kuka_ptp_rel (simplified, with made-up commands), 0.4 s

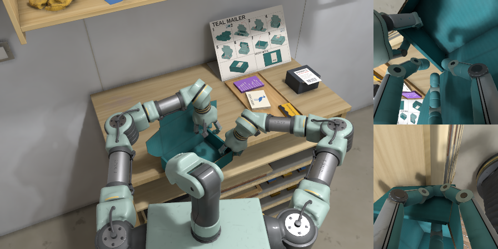R joints 96 39 -103 106 -119 71 58, 549 -126 28, 28 25 -93, -96 15 -25, 4, tips 0 -10 143, 6 -3 143, -10 8 144. L joints 97 8 -85 79 -126 101 156, 580 -55 128, 23 -16 -96, -40 88 -25, 22, tips 0 20 146, 16 -11 147, -15 -11 147. Torso joints 307. Base. Camera -382 19 1061, 73 1 -68, -4 -100 -5

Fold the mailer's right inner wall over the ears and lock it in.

R: PTP_REL {A1 -0.08, A2 0.05, A3 0.05, A4 -0.26, A5 0.16, A6 -0.18, A7 -0.37}
R: GRIP(11.8)
R: SET_thumb({thumb_x 0.0, thumb_y -4.5, thumb_z 3.9})
R: SET_index({index_x 3.7, index_y 2.4, index_z 5.6})
R: SET_middle({middle_x -4.6, middle_y 2.1, middle_z 5.2})
L: PTP_REL {A1 2.32, A2 9.56, A3 2.83, A4 20.37, A5 0.84, A6 4.85, A7 8.76}
L: GRIP(32.9)
L: SET_index({index_x -0.7, index_y 1.2, index_z -0.2})
